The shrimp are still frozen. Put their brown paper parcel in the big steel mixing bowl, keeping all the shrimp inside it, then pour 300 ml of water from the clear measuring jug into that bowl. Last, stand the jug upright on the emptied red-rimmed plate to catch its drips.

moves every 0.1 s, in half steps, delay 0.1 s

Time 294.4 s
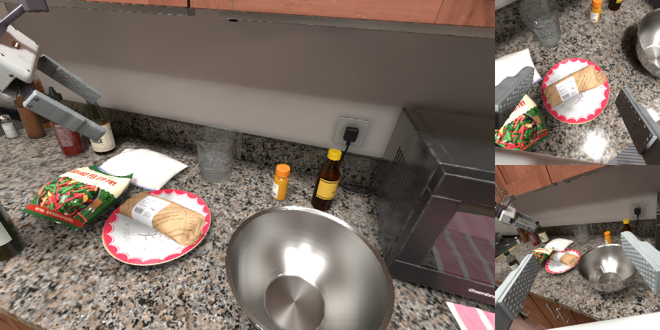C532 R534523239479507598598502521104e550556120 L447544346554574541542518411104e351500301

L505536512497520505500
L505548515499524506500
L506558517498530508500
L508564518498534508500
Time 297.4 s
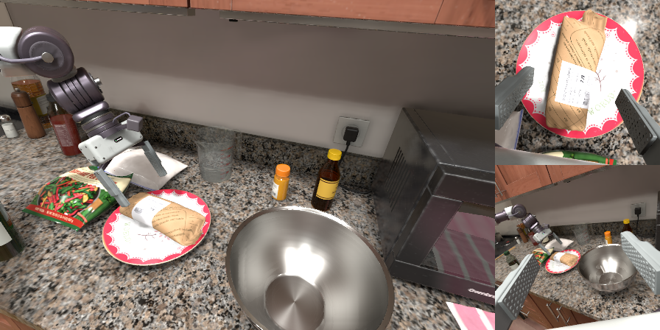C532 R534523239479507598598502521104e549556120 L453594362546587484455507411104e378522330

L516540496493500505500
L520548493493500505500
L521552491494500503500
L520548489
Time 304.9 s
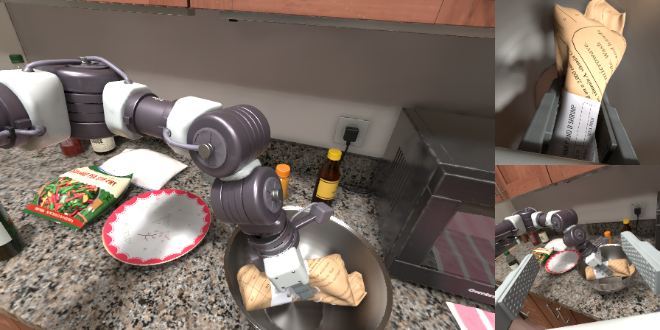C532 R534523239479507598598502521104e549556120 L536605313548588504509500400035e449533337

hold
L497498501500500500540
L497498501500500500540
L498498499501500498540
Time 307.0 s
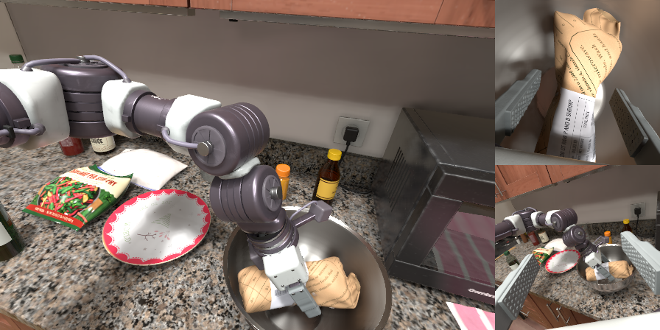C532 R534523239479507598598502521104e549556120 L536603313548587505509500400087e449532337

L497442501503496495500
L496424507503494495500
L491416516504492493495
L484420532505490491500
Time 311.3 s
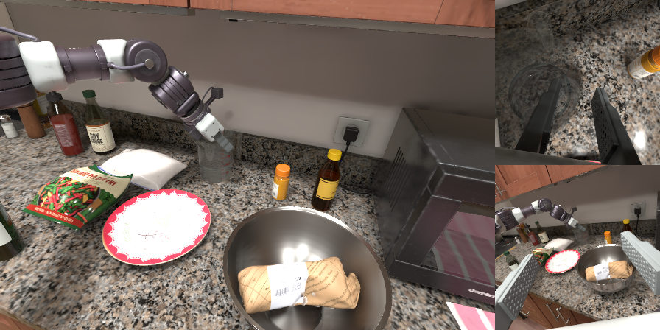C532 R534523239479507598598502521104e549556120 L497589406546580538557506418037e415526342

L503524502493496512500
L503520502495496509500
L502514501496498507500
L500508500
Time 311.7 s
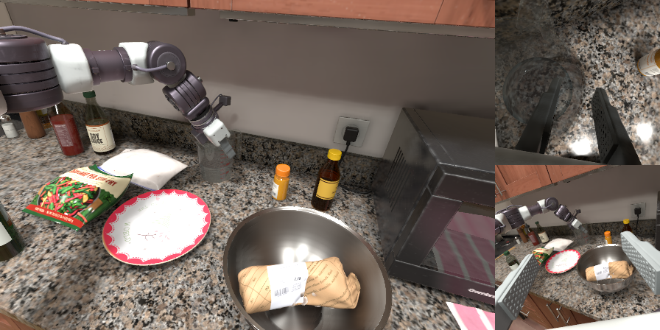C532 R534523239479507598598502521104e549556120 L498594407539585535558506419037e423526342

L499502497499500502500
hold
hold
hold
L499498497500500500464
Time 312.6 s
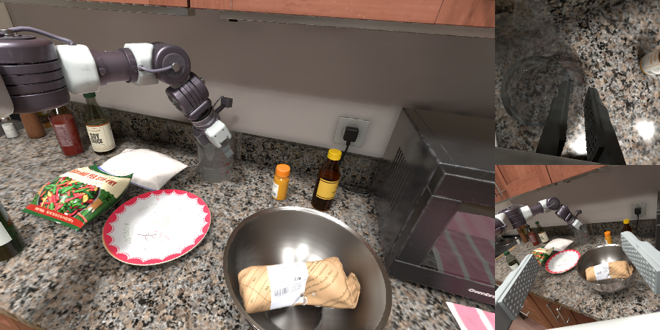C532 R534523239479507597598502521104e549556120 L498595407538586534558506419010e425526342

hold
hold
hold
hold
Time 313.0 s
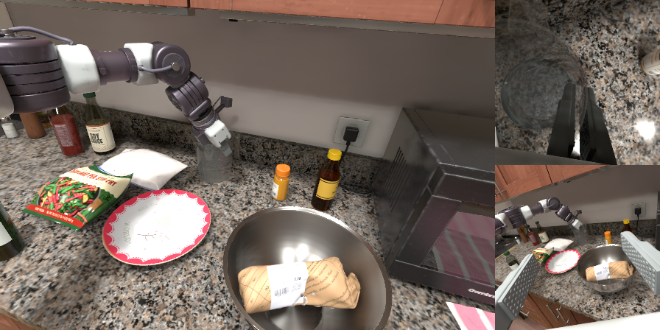C532 R534523239479507597598502521104e549556120 L498595407538586535558507419008e425526342

hold
hold
hold
L500494496
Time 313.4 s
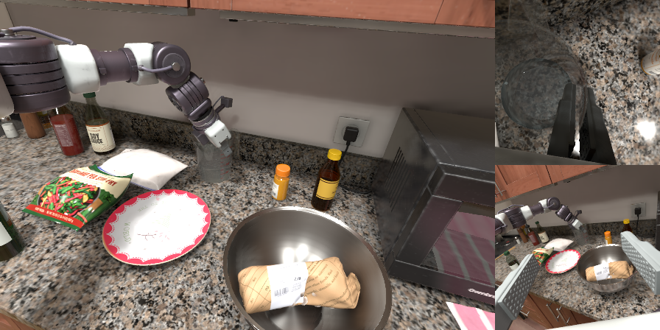C532 R534523239479507597598502521104e549556120 L498595407538586535558507419007e425526342

L501490494
L503484490501496498500
L507478488501492498500
L512474479503488499500
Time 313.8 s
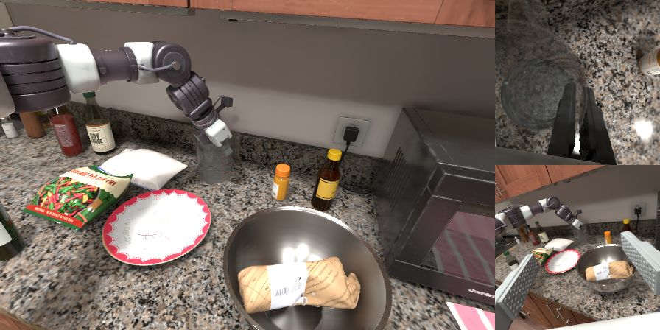C532 R534523240479507597598502521104e549556120 L498594406538586534560505420007e424526342

L519476467503484502500
L527478453502478501500
L535482446503472499500
L537488443503468499500
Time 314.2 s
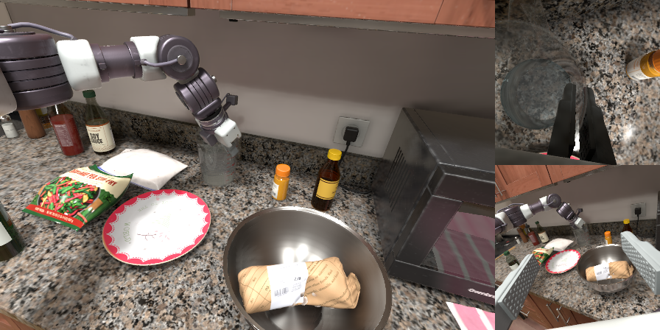C532 R534523239479507597598502521104e549556120 L504590398532586540572506431007e427525342

L538492441502468501500
L536492442502466501500
L535494444502466501500e572490491
L531496446502464501500e580478486
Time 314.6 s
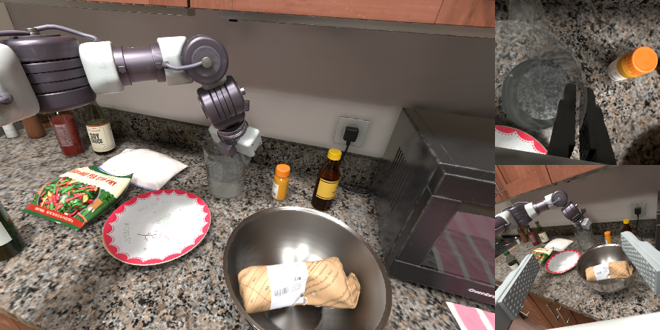C532 R534523240479507597598502521104e549555120 L511590387521586547587506451007e438525340

L530496448502464501500e585468480
L526496450502466501500e585472477
L524496454502468501500e587478474
L518498460501472503500e579482471
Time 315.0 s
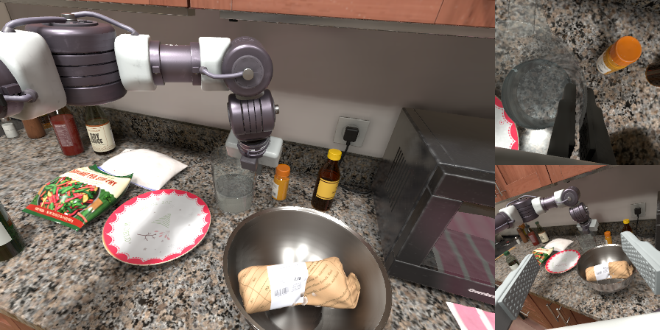C532 R534523239479507598598502521104e549556120 L517591377509586551597505474007e453519336

L513502469501478503500e562486473
L508506477501484503500e548492477
L502508485502490504500e536498481
L500506493e521496487
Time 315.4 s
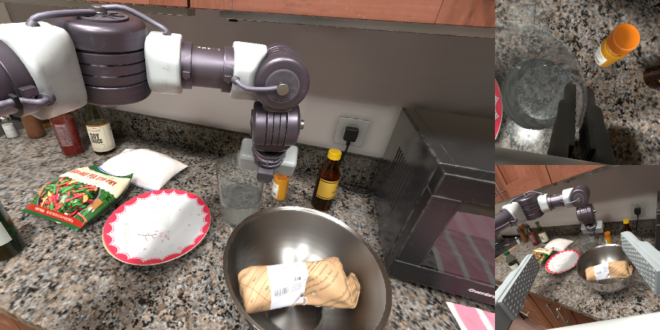C532 R534523239479507598598502521104e549556120 L520593372502586551599506487007e462517332

L498504496e514498492
L497502498e511494493
Le511494493
hold
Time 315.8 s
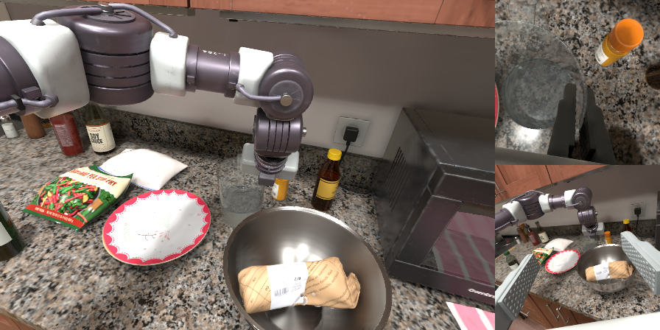C532 R534523239479507598598502521104e549556120 L520595372501586552599506487007e463516332

hold
hold
hold
L495494497
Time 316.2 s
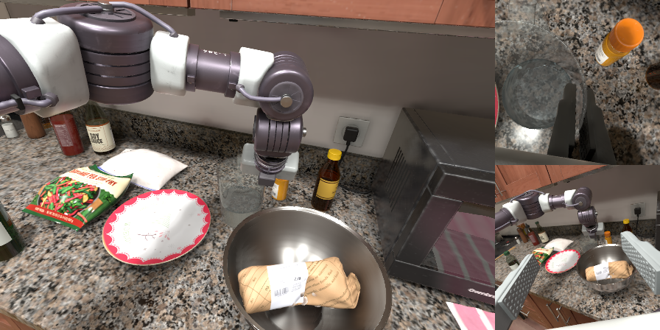C532 R534523239479507598598502521104e549555120 L520595372501586552599506487007e463516332

L492494498
hold
L495494497501500503500
hold
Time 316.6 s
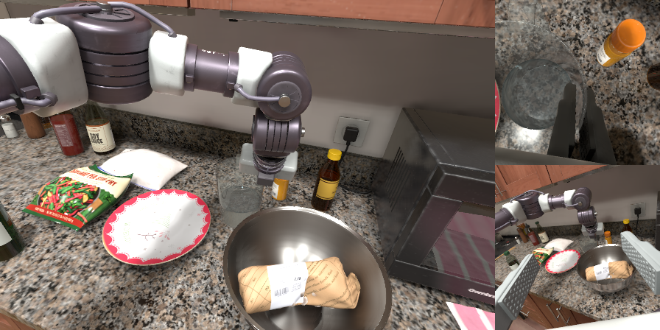C532 R534523239479507597598502521104e549556120 L520595372501586552599506487007e463516332

hold
L498496496
L497500498500500500522e507492495
L497500498
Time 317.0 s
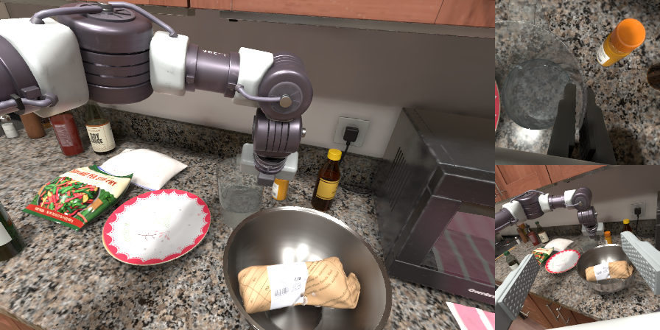C532 R534523239479507597598502521104e549555120 L520595372501586552599506487009e463516332

hold
L497502498
hold
hold
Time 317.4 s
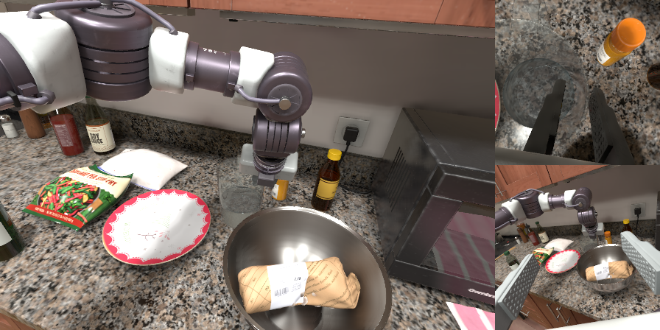C532 R534523239479507598598502521104e549556120 L520595372501586552599506487029e463515332

hold
hold
hold
hold
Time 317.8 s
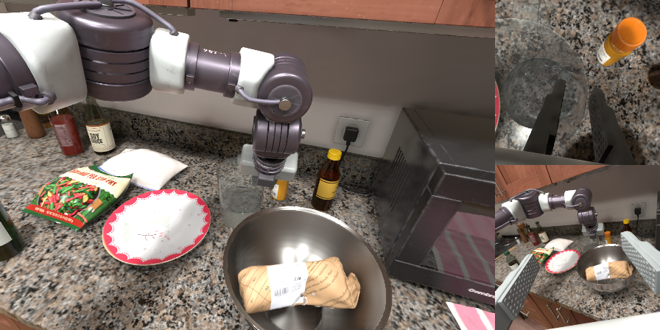C532 R534523239479507598598502521104e549556120 L520595372501586552599507487029e463515332

hold
hold
hold
L498498499
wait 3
L498492499503500499500
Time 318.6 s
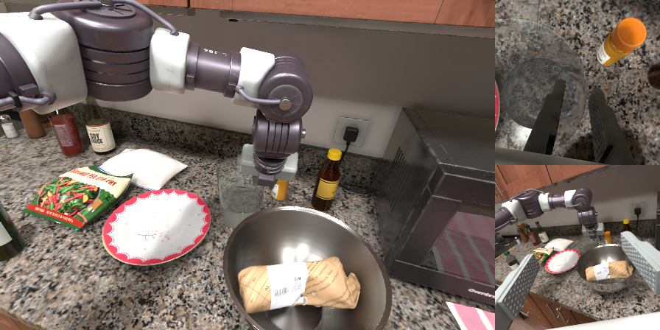C532 R534523239479507598598502521104e549555120 L520595372501586552599507487029e463515331

L498484496505500499500e505486496
L497470494510502499500e506472494
L498456492514502499500e508462491
L499442490520502498500e511450485
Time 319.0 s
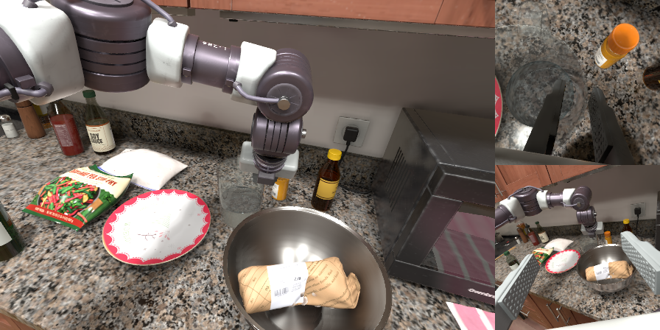C532 R534523239479507597598502521104e549555120 L520590372502582557599507487029e463510331

L497434489523502497500e510444483
L492440493521506496500e495446488
L486452504516512496500e477460500
L480468514513520494500
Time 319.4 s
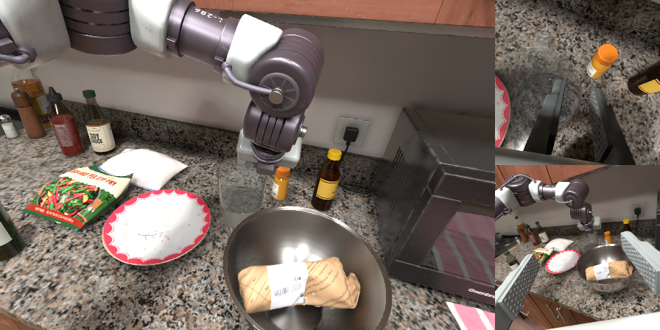C532 R534523239479507598598502521104e549556120 L519578371508572569598506483029e461499329

L475482523511528493500
L470494529507534492500
L469498530504536493500e379528542
L469498530505538491500e365544538
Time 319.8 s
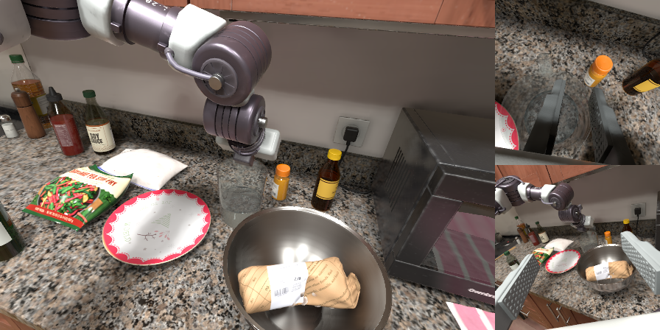C532 R534523239479507597598502521104e549556120 L514575376527568568592502461029e441500337

L469498530505538491500
L469498530505538491500
L470498529505538491500
L471498527505538491500
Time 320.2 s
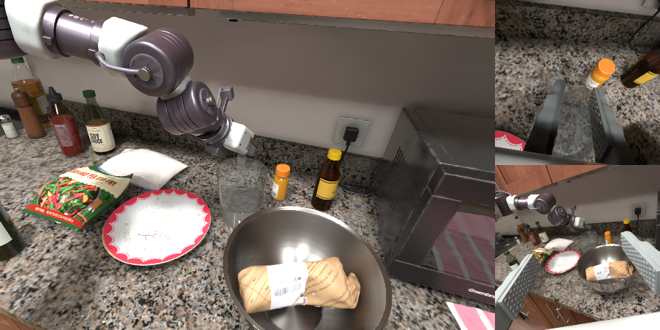C532 R534523239479507597598502521104e549556120 L508576382548564560579499438029e414509340

L471498527505538491500
L469498526505540491500
L467498525505540491500
L467496525505538491500
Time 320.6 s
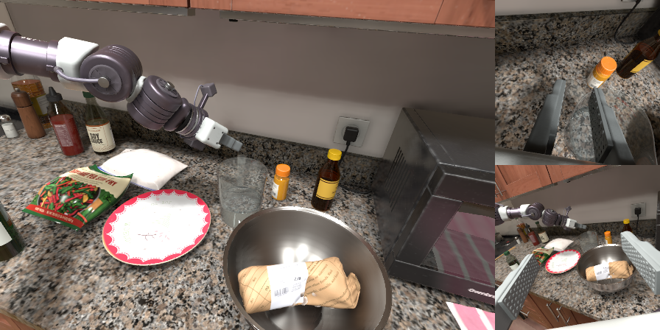C532 R534523239479507597598502521104e549556120 L502576388566559547559498419029e396517338

L468500523505538491500
L471508518505538491500
L474518513505538491500
L481532505505538491500
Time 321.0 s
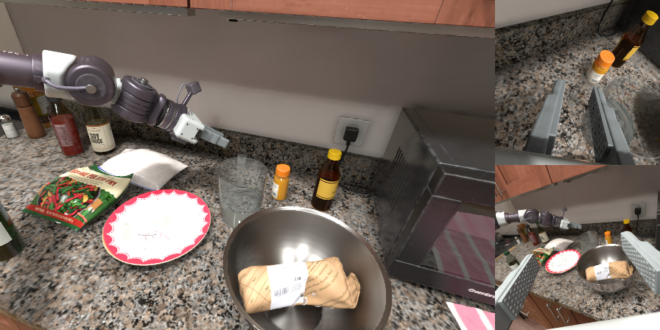C532 R534523239479507597598502521104e549556120 L496578393580553529535498406029e390521336

L484544500505536491500
Re501504503 L488546493504532493500e526524510
L492542491503526495500
L494530490503518495500
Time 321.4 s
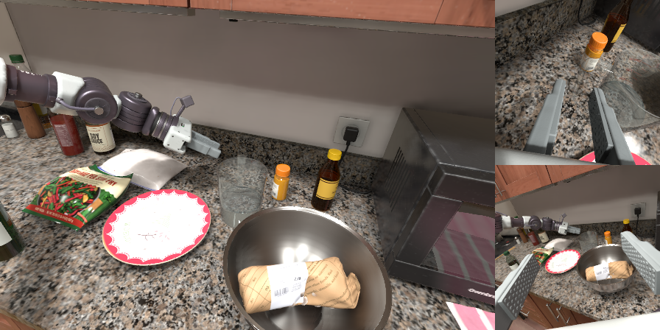C532 R534523239479507598598502521104e549556120 L493587393587548510512499401029e394525337

L498516492502512497500
L499506495
L500500496500502500500
hold
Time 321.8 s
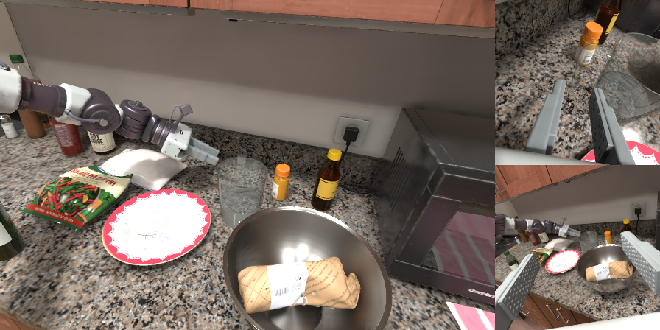C532 R534523239479507597598502521104e549556120 L493590392588547506507500400029e396527338

hold
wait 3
L502494497
hold
hold
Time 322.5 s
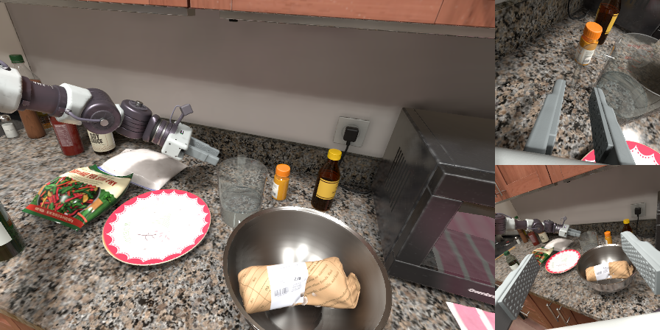C532 R534523239479507597598502521104e549556120 L493590392588547506507500400029e396526338

hold
L502500497
L508502498500502500500
L515504497500504500500
L524506498500506500500
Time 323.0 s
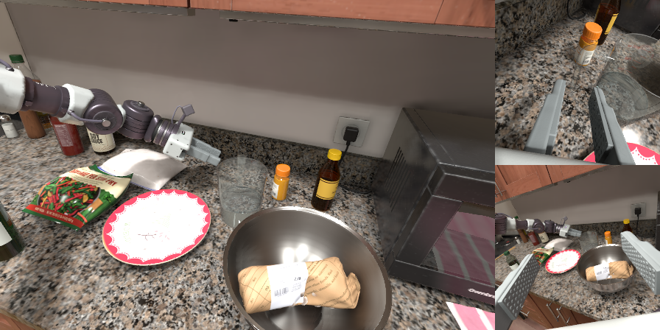C532 R534523239479507598598502521104e549556120 L495590392588547504505499400029e398527339

L532510497502508501500
L536512498502508501500
L539512497501506498500
L536514498501504498500
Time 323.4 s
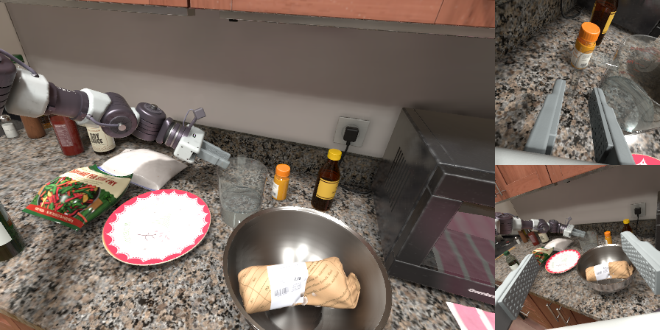C532 R534523239479507598598502521104e549556120 L503593392588547500500500400029e407530340

L533514498500504500500
L530514496
L525512496
L521508496
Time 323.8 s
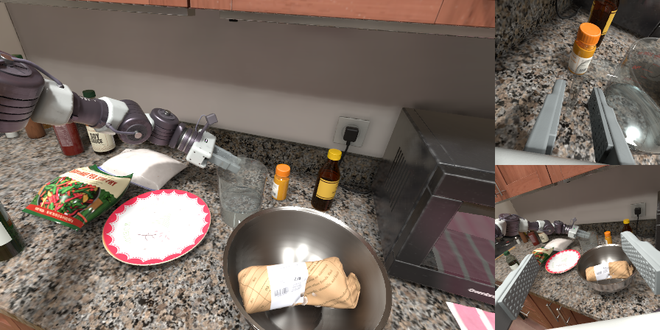C532 R534523239479507598598502521104e549556120 L509597392588547498498500400029e414533341

L513502498
L508500498
hold
hold
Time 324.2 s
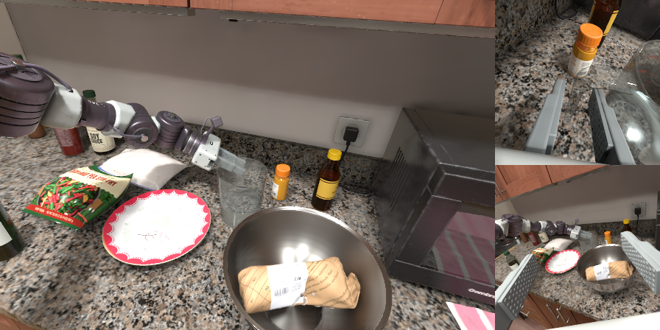C532 R534523239479507598598502521104e549556120 L511598392588547498498500400029e416534341

hold
hold
L498498496
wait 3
L498498496500500500471
hold
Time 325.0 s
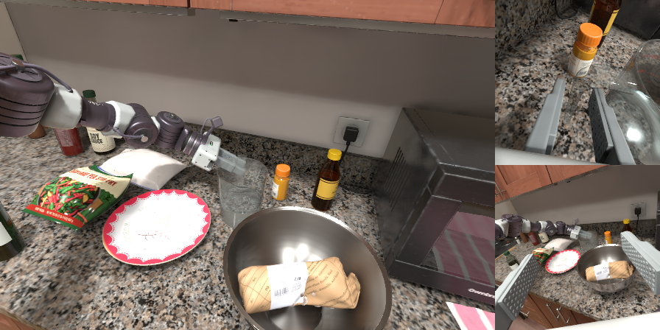C532 R534523239479507597598502521104e549556120 L511598392588547498498500400028e416534341

L499498497
hold
hold
hold
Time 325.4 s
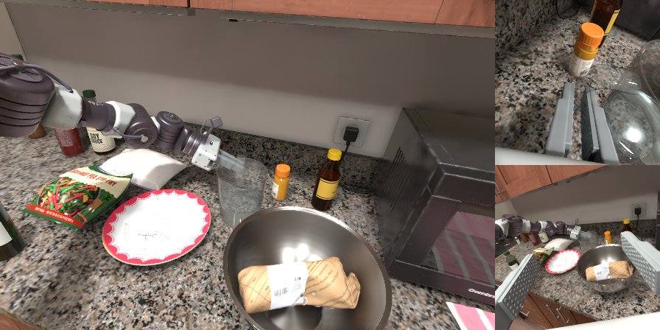C532 R534523240479507597598502521104e549556120 L511598392588547498499499400011e416534341

hold
hold
hold
hold
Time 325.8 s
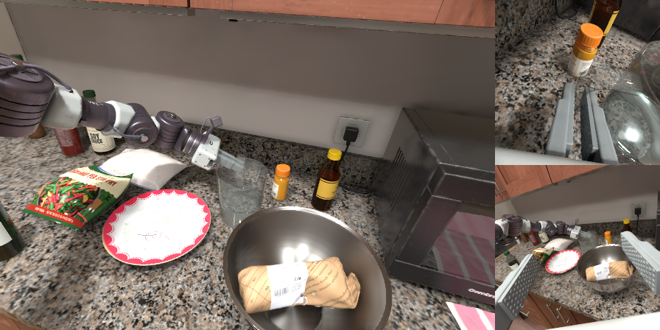C532 R534523239479507597598502521104e549556120 L511598392588547498499499400010e416534341

hold
hold
L500494496
L499488497503500499500
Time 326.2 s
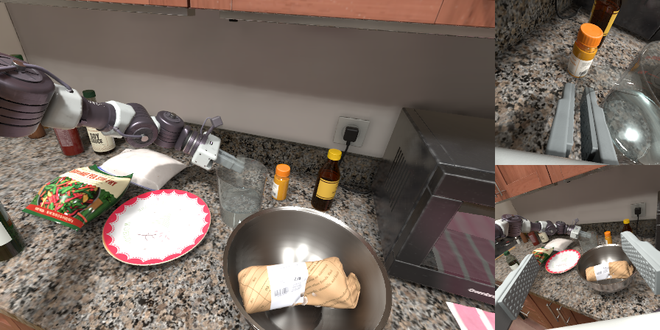C532 R534523239479507597598502521104e549556120 L511598392588547498498499400009e416534341

L498476499500498500500
L499462502
L501444498498496499500
L504430493497494498500
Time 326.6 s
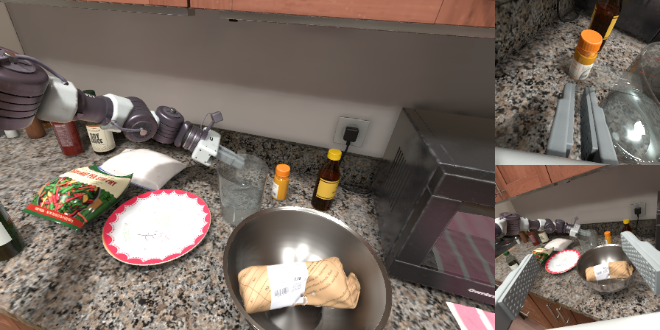C532 R534523240479507597598502521104e549556120 L511592393588548500500500400009e413530341

L505424491501490498500
L510424487507490500500
L513430482515488502500
L516434477520488502500
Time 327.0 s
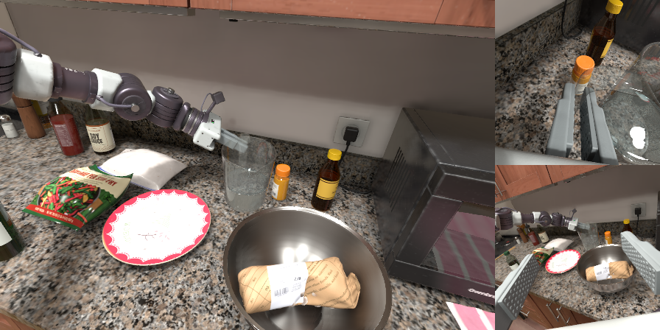C532 R534523239479507597598502521104e549556120 L513578391587548511508509401009e406521340

L520438472525488501500
L520440472529490503500
L520444472529490503500
L518448473524490502500e503480499
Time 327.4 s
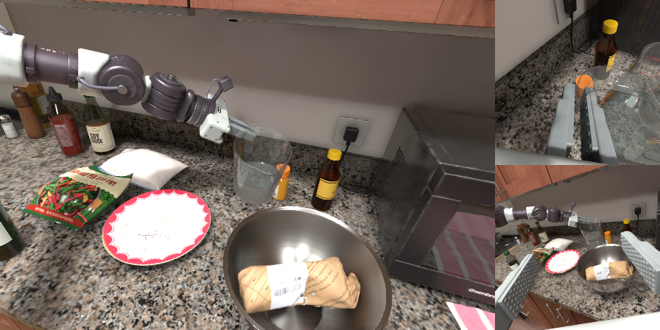C532 R534523239479507597598502521104e549556120 L517567387584546530516532406009e401517339

L514458476520492502500
L511464481516494500500
L508474486510496499500
L505482491505498499500
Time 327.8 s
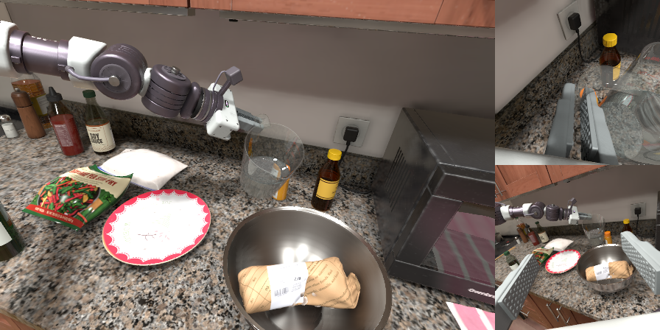C532 R534523239479507597598502521104e549556120 L520561384581542540520544413009e402515339

L501488494
hold
L498494496498500499500
hold
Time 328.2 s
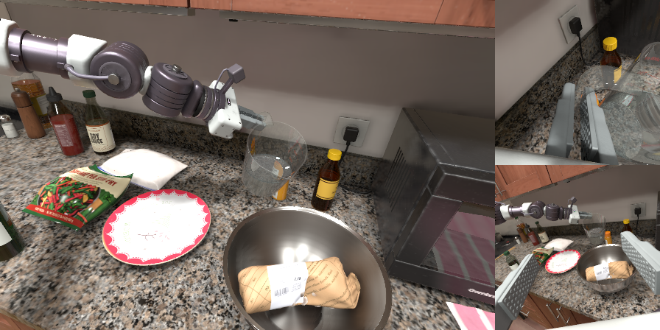C532 R534523239479507597598502521104e549556120 L520560383581542541520546413009e402515339

L499494495501500498500
L498492492503500499500
L500492488504500500500
L502486480509500501500
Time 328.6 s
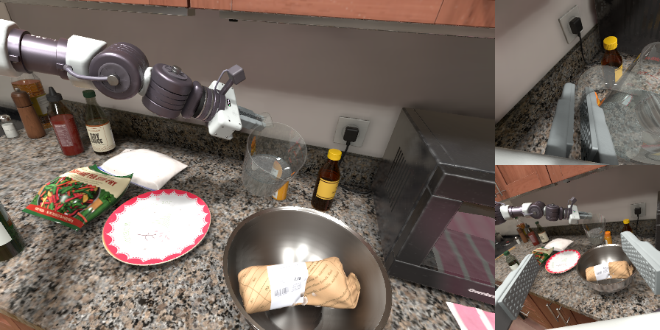C532 R534523239479507597598502521104e549556120 L520560383581541542519549415009e402515339

L504482472513500501500
L506476465519500504500
L507472460523500504500
L509470457523500504500
